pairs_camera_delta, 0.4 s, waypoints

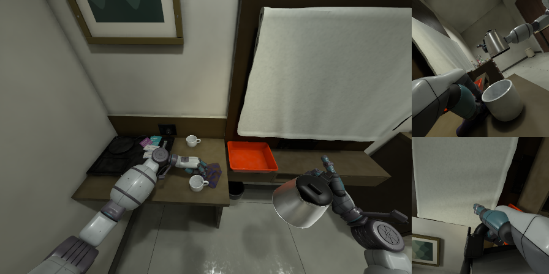R 386 135 532, -87 -48 6, 32 -46 83, 0, tips 83 118 99, 31 46 76, 7 56 74. L -20 208 779, 53 62 58, -84 42 33, 0, tips 20 -55 151, 33 -68 157, 5 -66 156. Base. Head 2 42. Camera 1470, 0 -74 -67

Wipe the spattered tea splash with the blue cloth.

R: position x=+0 y=-2 z=+0 rotation rx=-1.5 ry=-0.2 rz=+0.2 thumb thumb_x=+0 thumb_y=+0 thumb_z=+0 index index_x=+1 index_y=+3 index_z=-2 middle middle_x=+0 middle_y=+2 middle_z=-4 | L: position x=-37 y=-4 z=+9 rotation rx=-0.3 ry=-0.1 rz=+0.2 thumb thumb_x=+4 thumb_y=-21 thumb_z=-9 index index_x=-4 index_y=+25 index_z=-10 middle middle_x=+2 middle_y=+14 middle_z=-7 | base forward=+0 left=+0 turn_left=+0.0
